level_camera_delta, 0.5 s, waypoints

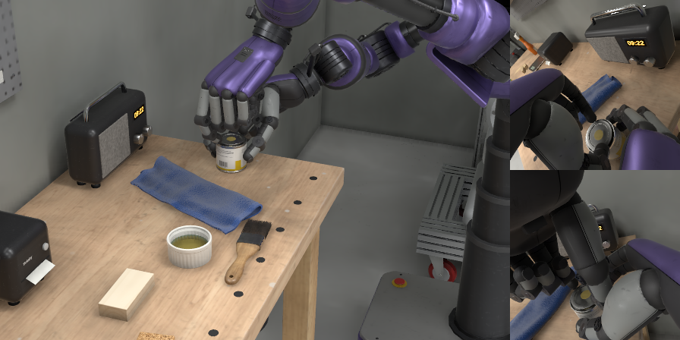R -51 895 1765, -33 59 -74, -91 0 41, 63, tips 26 36 218, 42 125 220, 11 126 219, -18 75 98, -39 73 89. L -55 857 1759, 0 100 0, 76 0 65, 30, tips 27 -42 203, 27 -121 205, 11 -76 121, -18 -71 108, -37 -69 98. Camera 940, 0 48 88, 100 0 0

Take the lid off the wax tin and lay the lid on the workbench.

R500500500500500500485t503535492i498481496m499482495r500501499l501500500 L500495500500500500485t501487496i502512495m500500499r500500499l501499499
